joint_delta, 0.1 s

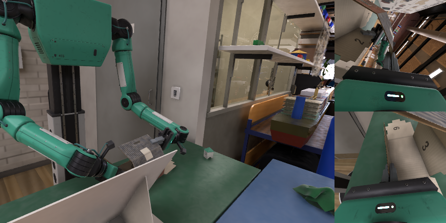R joints 14 8 -33 67 -108 68 85, 464 30 35, -16 81 -57, 98 21 2, 1. L joints 7 5 14 66 93 -102 8, 489 171 146, 7 -100 6, 41 9 91, 1. Torso joints 893. Base. Camera 1081 -341 488, -69 69 -24, 69 72 7

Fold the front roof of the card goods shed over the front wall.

R499500500501495496505499 L484501494511489499403499 B500500500
